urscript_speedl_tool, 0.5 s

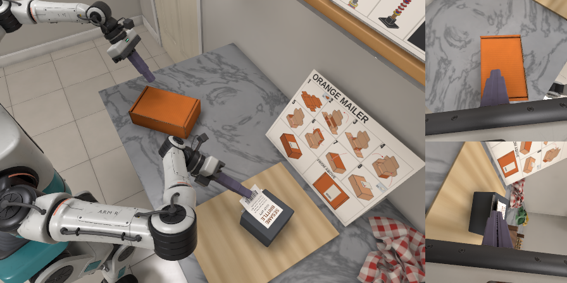R 100 786 359, 83 46 -31, 36 -87 -33, 0. L -228 717 783, 50 84 -22, -26 -9 -96, 0. Base. Camera 1694, 0 82 57, 100 0 0

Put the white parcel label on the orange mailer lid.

speedl(in_tool([0.031, 0.114, -0.065, 0.07, 0.08, -0.12]), a=5) # right
rq_move(255) # right
speedl(in_tool([0.000, 0.000, 0.000, 0.00, 0.00, 0.00]), a=5) # left
rq_move(254) # left
set_base([0.000, 0.000, 0.000])
